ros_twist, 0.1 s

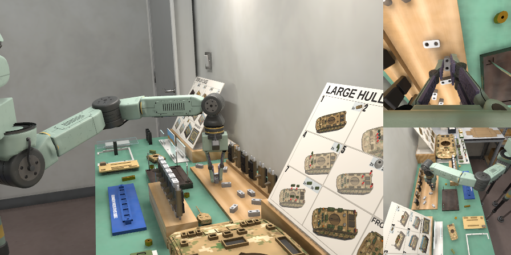R 819 89 838, 0 0 -100, -96 28 0, 14. Base. Camera 459 -1035 1275, 24 95 -22, 96 -26 -6

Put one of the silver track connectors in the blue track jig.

twist: {linear: {x: 0.001, y: -0.004, z: 0.146}, angular: {x: 0.00, y: 0.00, z: 0.00}}
gripper: {position: 0.000}
cmd_vel: {linear: {x: 0.000, y: 0.000}, angular: {z: 0.00}}
